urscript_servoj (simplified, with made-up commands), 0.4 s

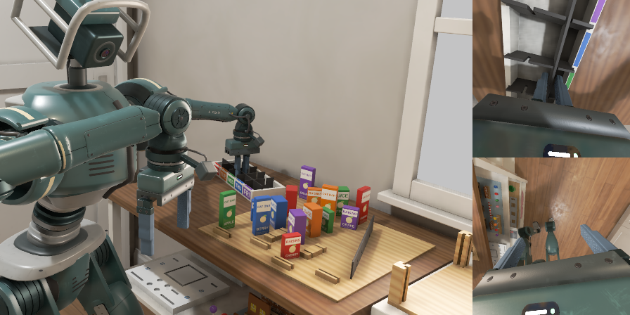R joints 111 54 -91 121 -71 98 -112, 364 -202 243, 0 0 -100, 0 -100 0, 110. L joints 106 120 -109 78 -97 83 -82, 131 715 44, 0 0 -100, -66 -75 0, 16. Torso joints 398. Base. Camera 798 -958 647, -36 88 -29, 92 39 4
right: servoj([1.9426, 0.9473, -1.5859, 2.1063, -1.2360, 1.7042, -1.9611])
right: rq_move(0)
left: servoj([1.8479, 2.1005, -1.9008, 1.3640, -1.6879, 1.4529, -1.4321])
left: rq_move(218)
set_torso([0.398])
set_base([0.000, 0.000, 0.0000])

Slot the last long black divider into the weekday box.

right: servoj([1.9423, 0.9486, -1.5860, 2.1070, -1.2364, 1.7038, -1.9619])
left: servoj([1.8270, 2.1032, -1.8526, 1.3806, -1.6860, 1.4850, -1.4251])
set_base([0.000, 0.000, 0.0001])
